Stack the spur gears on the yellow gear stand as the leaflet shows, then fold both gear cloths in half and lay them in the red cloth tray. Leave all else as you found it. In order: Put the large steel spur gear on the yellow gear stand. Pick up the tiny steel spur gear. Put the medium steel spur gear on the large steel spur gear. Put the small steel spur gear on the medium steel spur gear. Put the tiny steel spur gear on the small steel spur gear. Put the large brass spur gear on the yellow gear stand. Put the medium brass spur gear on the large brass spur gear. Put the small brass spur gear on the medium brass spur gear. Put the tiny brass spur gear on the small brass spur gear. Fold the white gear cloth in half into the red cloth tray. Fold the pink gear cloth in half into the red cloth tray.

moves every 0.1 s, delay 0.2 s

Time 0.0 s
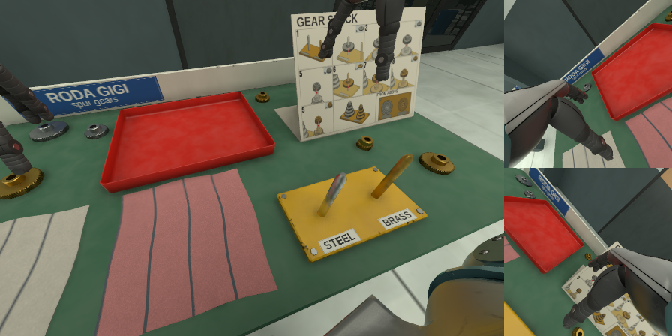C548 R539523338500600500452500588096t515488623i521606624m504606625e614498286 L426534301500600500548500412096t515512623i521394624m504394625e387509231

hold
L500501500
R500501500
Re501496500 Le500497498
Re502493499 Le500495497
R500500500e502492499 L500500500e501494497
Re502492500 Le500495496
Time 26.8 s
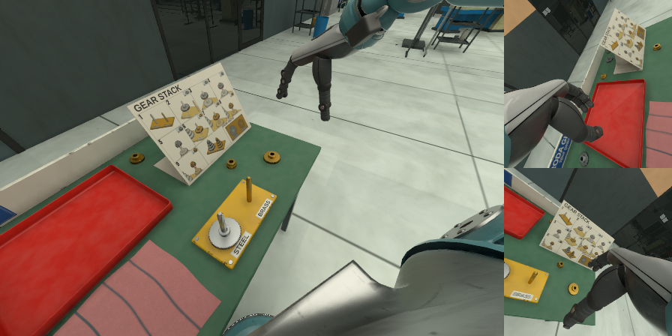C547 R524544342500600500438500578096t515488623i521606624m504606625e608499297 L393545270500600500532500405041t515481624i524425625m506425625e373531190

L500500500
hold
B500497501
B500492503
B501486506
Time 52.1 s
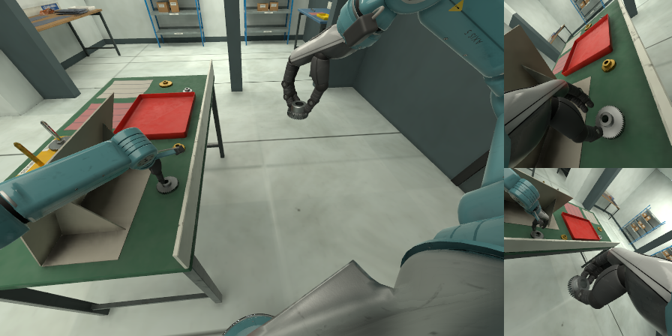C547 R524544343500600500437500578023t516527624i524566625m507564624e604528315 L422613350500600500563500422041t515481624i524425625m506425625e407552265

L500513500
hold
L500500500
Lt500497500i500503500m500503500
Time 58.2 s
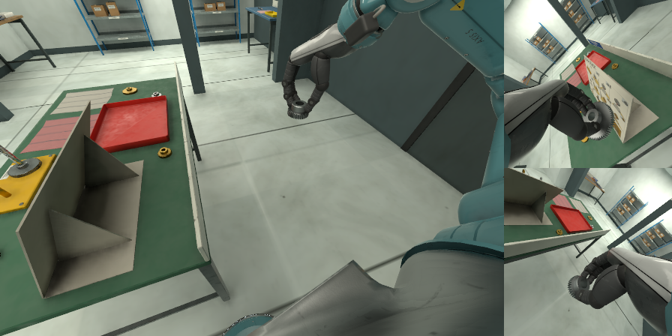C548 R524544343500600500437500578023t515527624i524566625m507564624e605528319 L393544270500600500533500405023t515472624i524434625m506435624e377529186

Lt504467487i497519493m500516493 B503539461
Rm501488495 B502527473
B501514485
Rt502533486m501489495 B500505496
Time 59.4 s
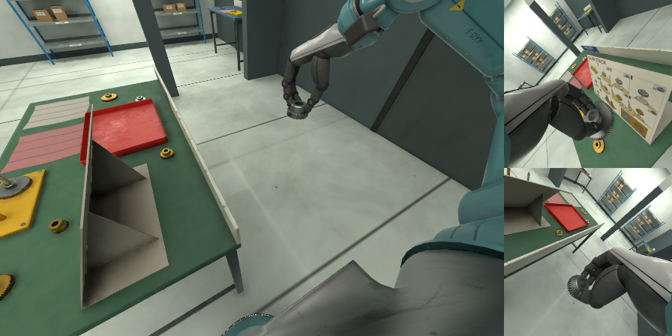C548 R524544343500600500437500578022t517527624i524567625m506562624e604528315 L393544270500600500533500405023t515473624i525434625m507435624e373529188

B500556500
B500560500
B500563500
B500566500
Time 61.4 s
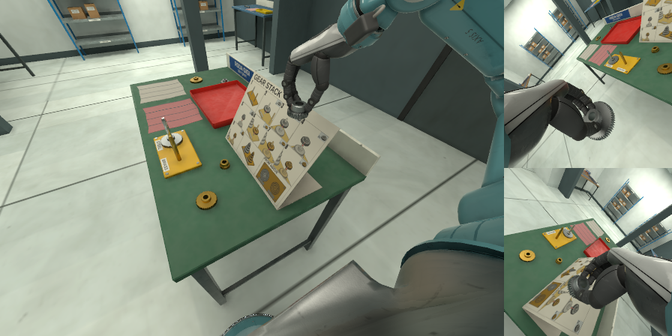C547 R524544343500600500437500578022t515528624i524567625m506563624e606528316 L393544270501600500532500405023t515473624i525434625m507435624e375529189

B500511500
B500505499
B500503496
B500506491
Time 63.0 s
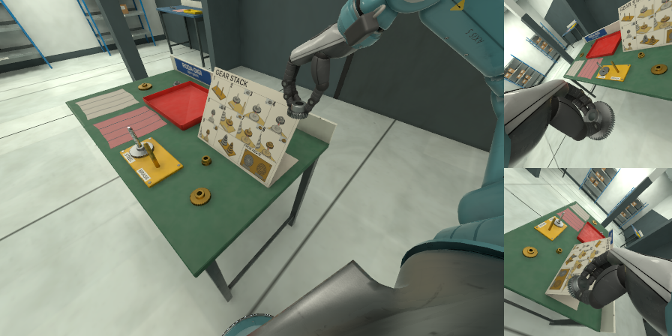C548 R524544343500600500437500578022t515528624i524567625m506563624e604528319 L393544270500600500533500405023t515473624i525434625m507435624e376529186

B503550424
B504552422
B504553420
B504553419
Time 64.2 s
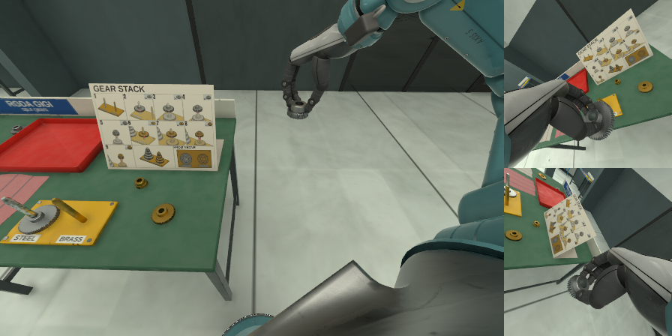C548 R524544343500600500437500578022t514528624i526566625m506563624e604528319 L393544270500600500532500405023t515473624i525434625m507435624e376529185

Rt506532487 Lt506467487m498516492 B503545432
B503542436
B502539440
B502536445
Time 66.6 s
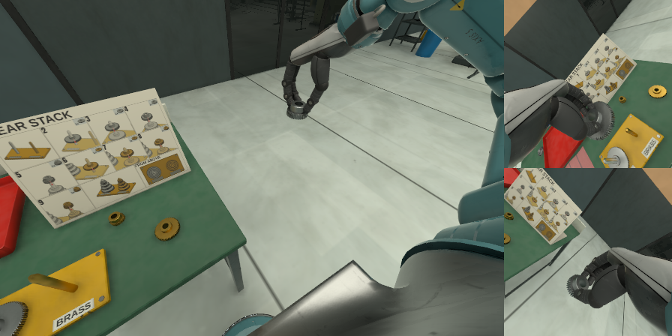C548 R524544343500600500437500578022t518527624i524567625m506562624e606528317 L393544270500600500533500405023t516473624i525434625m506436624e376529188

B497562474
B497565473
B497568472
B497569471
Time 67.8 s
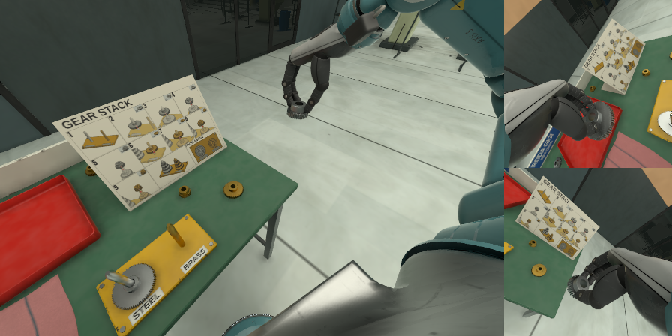C547 R524544343500600500437500578022t515527624i524566625m506562624e606528318 L393544270500600500533500405023t514473624i525434625m506435624e377529189

B497561475
B497557476
B498553478
B498549480
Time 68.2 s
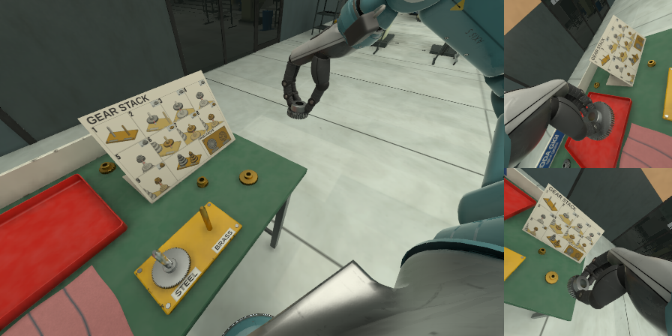C547 R524544343500600500437500578022t514528624i524566625m506562624e606528318 L393544270500600500533500405023t514473624i525434625m506435624e376529189

B498544481
B498539483
B498534486
B498528488
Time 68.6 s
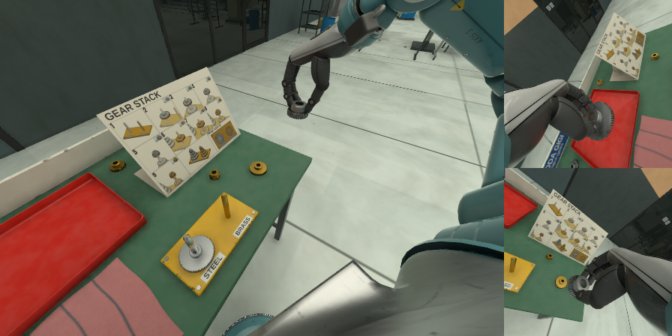C547 R524544343500600500437500578022t514528624i524566625m506562624e606528317 L393544270500600500533500405023t514473624i525434625m506435624e375529188

B498522491
B499516493
B499510496
B500505498
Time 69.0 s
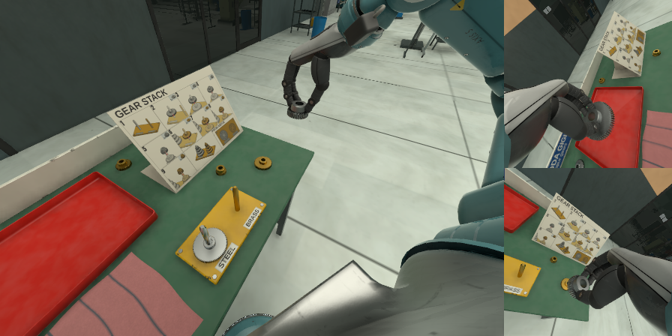C547 R524544343500600500437500578022t514528624i524566625m506562624e605528316 L393544270500600500532500405023t514473624i525434625m506435624e374529188

hold
Lt504467487i496520493
hold
hold
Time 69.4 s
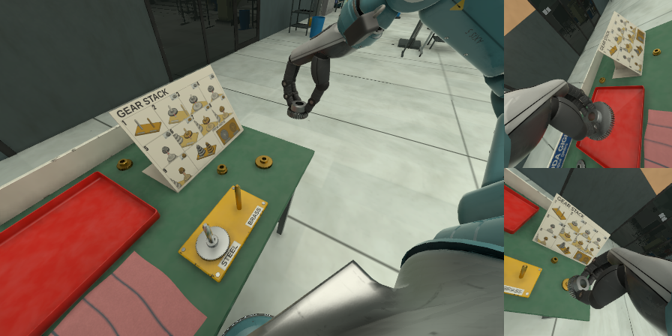C548 R524544343500600500437500578022t514528624i524566625m506562624e604528315 L393544270500600500533500405023t514473624i525434625m506435624e373529188

L514504505500502500500
L530510511500504500500
Rt505532488 L540515515500505500500
L544516516500505500500
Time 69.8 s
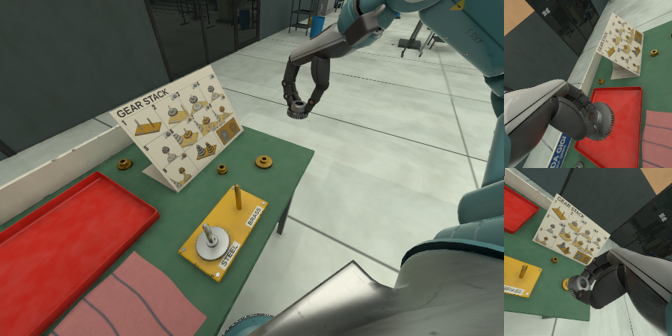C547 R524544343500600500437500578022t514528624i524566625m506562624e604528315 L397546272500600500531500405023t514473624i523434625m505435624e373529189

L546516516500505500500
L546517517500506500500
L546518517500506500500e503497543
L546517517500506500500
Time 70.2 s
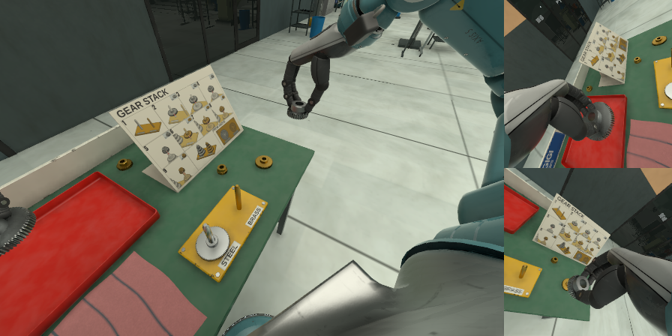C548 R524544343500600500437500578022t514527624i524566625m506562624e604528315 L416553279500600500523500403023t514473624i523434625m505435624e372529204

L546516516500506500500
L546517516500505499500
L545518517501505499500
L544520516501506500500
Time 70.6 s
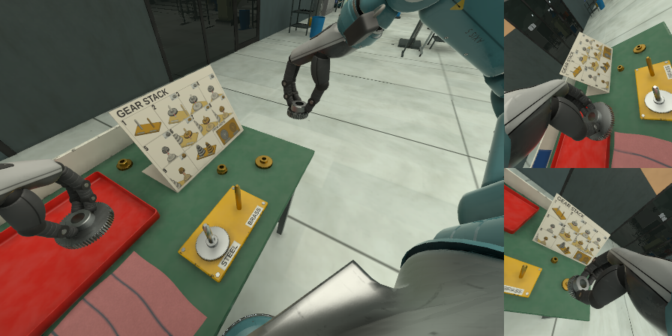C548 R524544343500600500437500578022t514527624i524566625m506562624e604528315 L435561286500600500515500401023t514473624i523434625m505435624e375528225

L543521516500506500500e525507543
L543523516500506500500e527508540
L542525515500506500500e530512537
L540526514501505500500e528515532
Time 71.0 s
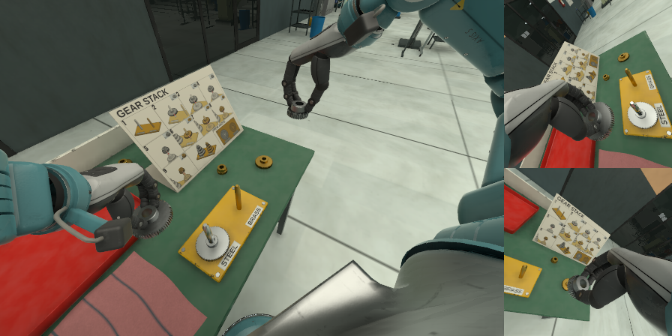C548 R524544343500600500437500578022t514527624i524566625m506562624e604528315 L455571294500600500506500400023t514473624i523434625m505435624e385531245

L532525511501504499500e524515523
L523523508500504499500e517514515
L512519505e509512507
L504514502e503509502
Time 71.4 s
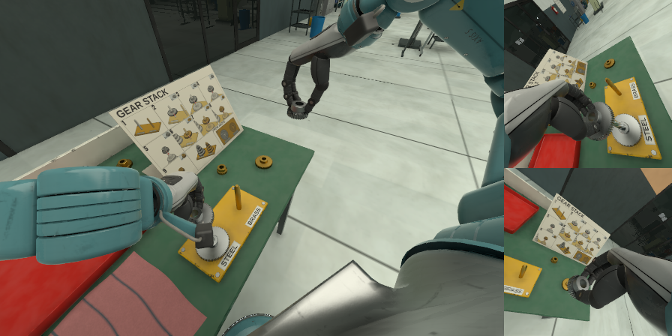C548 R524544343500600500437500578022t514527624i524566625m506562624e604528315 L470582299500600500499500400023t514473624i523434625m505435624e397537259

L500507500
hold
hold
L500498499
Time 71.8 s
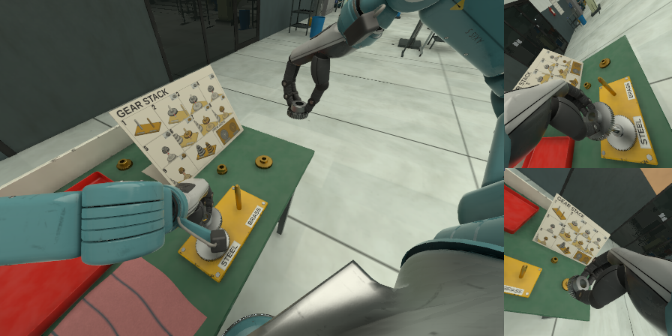C548 R524544343500600500437500578022t514527624i524566625m506562624e604528315 L472588300500600500498500400023t514473624i523434625m505435624e399541261

hold
L500500499
L500502498
L500503498
L500503499
L500504500
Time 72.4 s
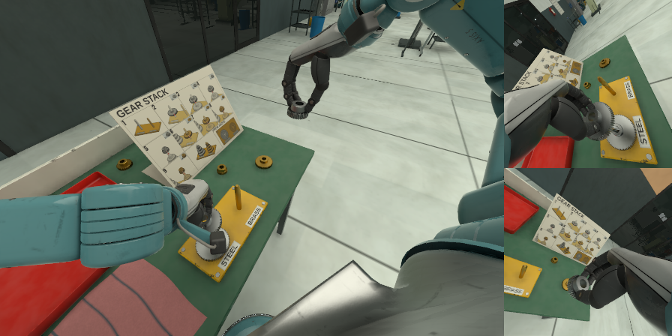C548 R524544343500600500437500578022t514527624i524566625m506562624e604528315 L472588300500600500498500400023t514473624i523434625m505435624e399541261

L500504500
L500504500
L500504500
hold
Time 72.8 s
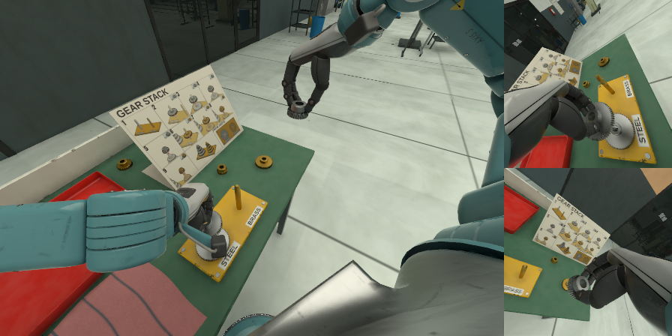C548 R524544343500600500437500578022t514527624i524566625m506562624e604528315 L472590300500600500498500400023t514473624i523434625m505435624e399543261

hold
hold
hold
L501499499
hold
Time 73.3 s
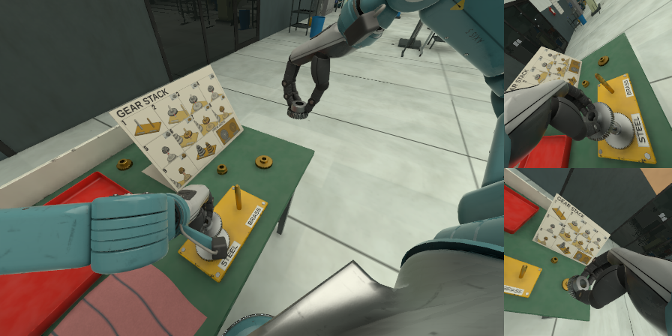C548 R524544343500600500437500578022t514527624i524566625m506562624e604528315 L472592300500600500498500400023t514473624i523434625m505435624e399544261

hold
hold
L501510500
L501521500501500500500
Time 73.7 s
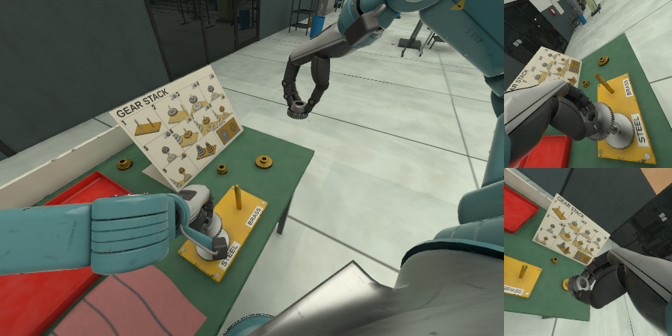C548 R524544343500600500437500578022t514527624i524566625m506562624e604528315 L472592300500600500498500400023t514473624i523434625m505435624e399544261

L501527499
L502529499500500500500e503516499
L502528500e503514499
Rt506533487 L501525500e502513498
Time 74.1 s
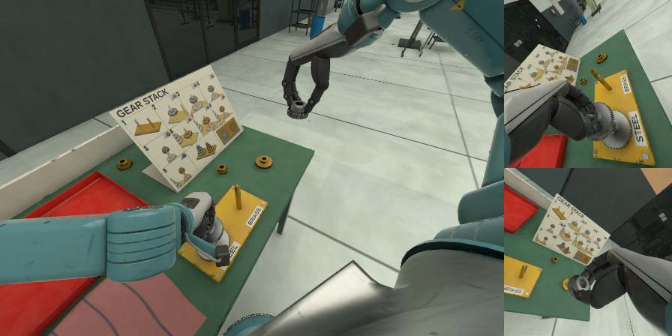C548 R524544343500600500437500578022t514527624i524566625m506562624e604528315 L472599300500600501498501400023t513473624i523434625m505435624e399549260

L501519499e502511498
L501512500t507467487i498520492e502508499
L501505500e501504499
L501502499t506474492i498515495m500511496e501501500
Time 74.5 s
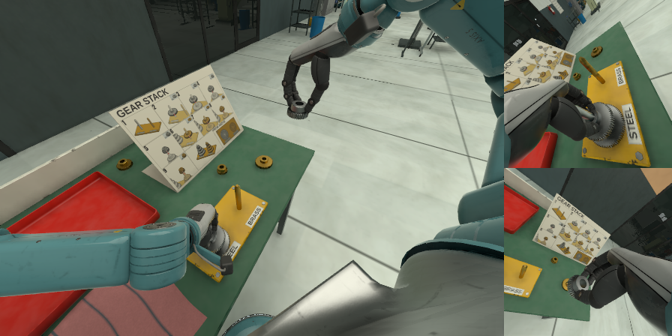C548 R524544343500600500437500578022t516527624i524566625m506562624e604528315 L472610300500600500498500400023t512473624i523435625m505435624e400554259

Lt502491498i498505499m500504499
Lt500501500i499499500m500499500
Lt500501500i499498500m500499500
Lt501501500i499498500m500498500
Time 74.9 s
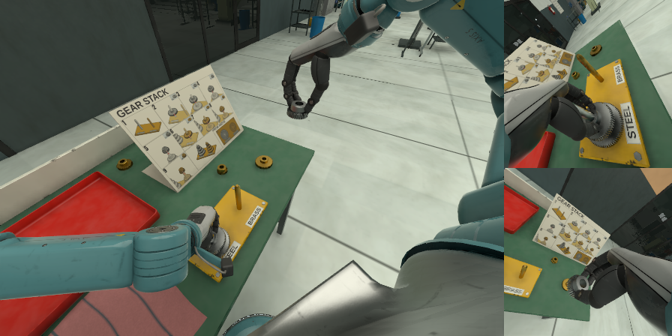C548 R524544343500600500437500578022t516527624i524566625m506562624e604528315 L472612300500600501498501400024t512474624i525435625m505435625e400555259

Lt501502500i499498500m500498500
Lt501506500i500494500m500495500
Rt503533487 L500500500t502507500i500493500m501492500
Lt502504500i500495500
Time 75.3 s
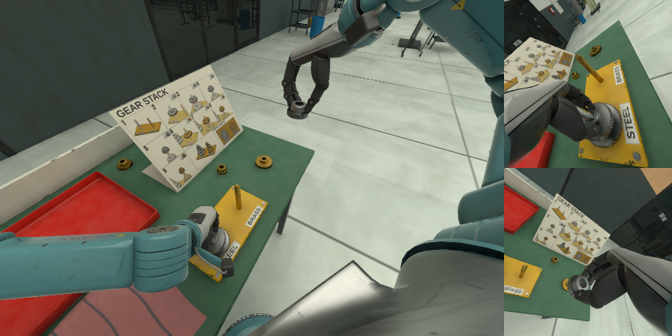C548 R524544343500600500437500578022t516527624i524566625m506562624e604528315 L473612300500600500498500400029t512476624i523432625m505431625e400555259

Li500498500m501498500
Lt501500500
hold
hold
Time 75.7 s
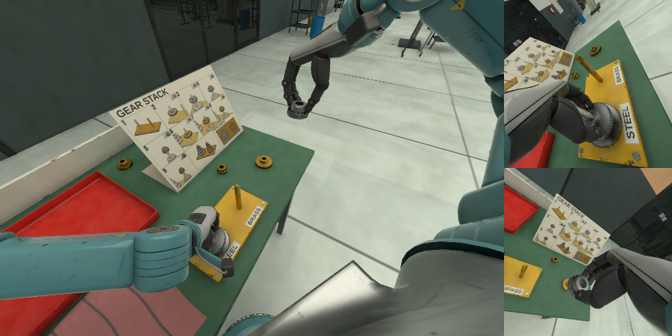C548 R524544343500600500437500578022t515527624i524566625m506562624e604528315 L473612300500600500498500400041t514482624i523425625m506425625e400555259

hold
hold
L499500501
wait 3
L500483500
L500464500
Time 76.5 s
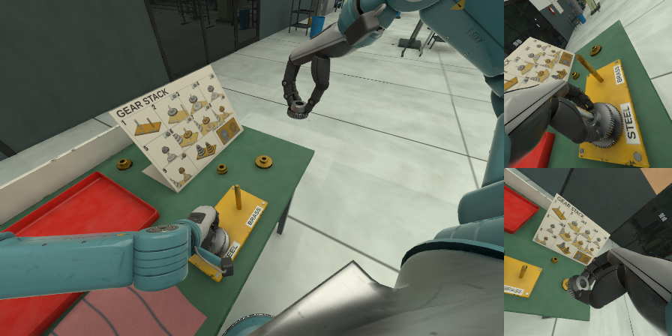C548 R524544343500600500437500578022t515527624i524566625m506562624e604528315 L472612300500600500498500400041t515482624i523425625m507425625e400555259

L500453499e497472504
L496452498e495469501
L479469494500498500500e482479487
L461491488499496500500e469493471
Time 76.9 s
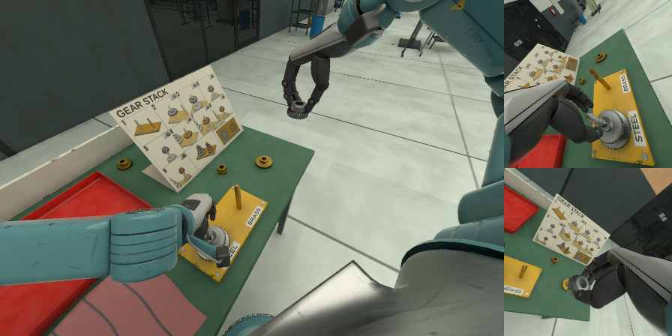C548 R524544343500600500437500578022t515527624i524566625m506562624e604528315 L472597300500600501498501400041t515482624i523425625m507425625e399548260

L451507485499495500500e463502460
L449513484500495500500e465504454
L450514485500495500500
L450514485500495500500
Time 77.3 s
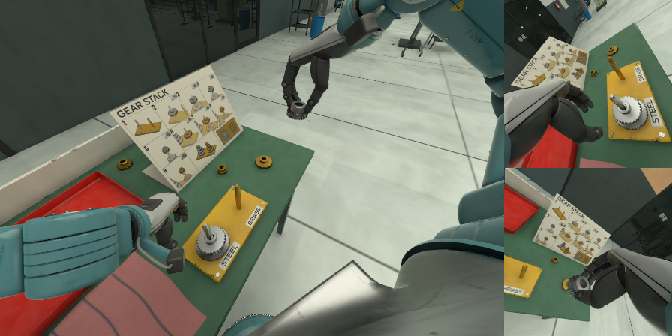C548 R524544343500600500437500578022t515527624i524566625m506562624e604528315 L455594295500600500504500400041t515482624i523425625m507425625e388543250

L449513485500495500500
L448511484500495500500
L449509484499496501500e486494443
L449507484499496501500e491490445
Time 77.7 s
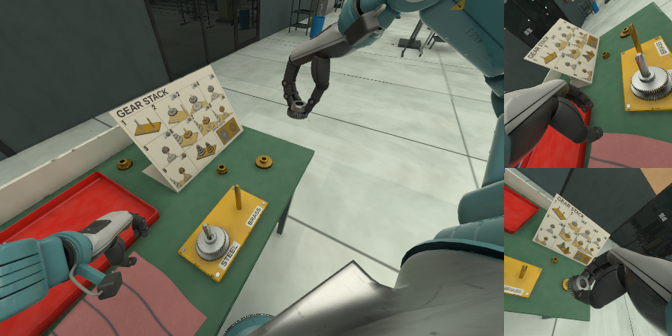C548 R524544343500600500437500578022t515527624i524566625m506562624e604528315 L433599288500600501511501401041t515482624i523425625m507425625e375545226

L448505485500495500500
L447505485500495500500
L448504485500495500500
L448504485500495500500
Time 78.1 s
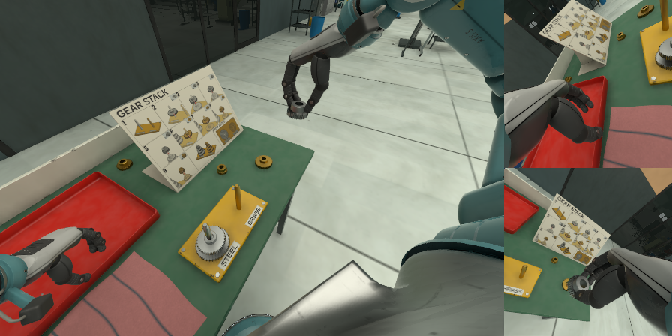C548 R524544343500600500437500578022t515527624i524566625m506562624e604528315 L411602281500600500518500402041t515482624i523425625m507425625e371542201

L448504484500495500500
L448504484500495500500
L448504484500495500500
L447504485500495501500
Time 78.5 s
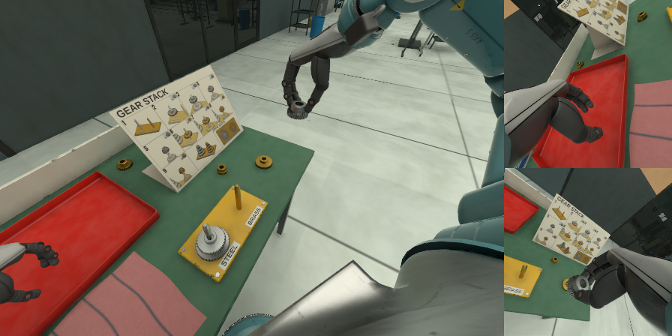C548 R524544343500600500437500578022t515527624i524566625m506562624e604528315 L388604274500600500525500403041t515482624i523425625m507425625e374540183

L448504485500495501500
L448504484500495500500
L448505484500495500500
L448504484500495501500
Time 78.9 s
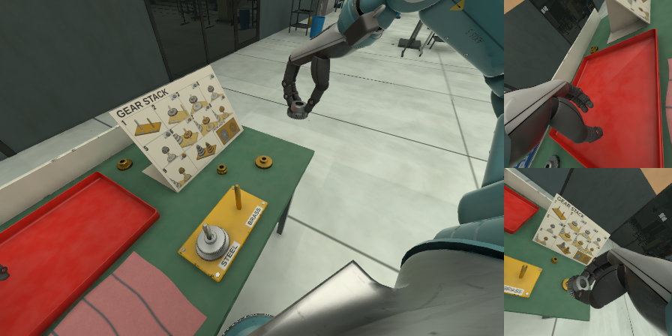C548 R524544343500600500437500578022t515527624i524566625m506562624e604528315 L366606267500600500532500405041t515482624i523425625m507425625e377539175

L448504484500495501500
L447504484500495500500
L448504485500495500500
L448504485500495501500
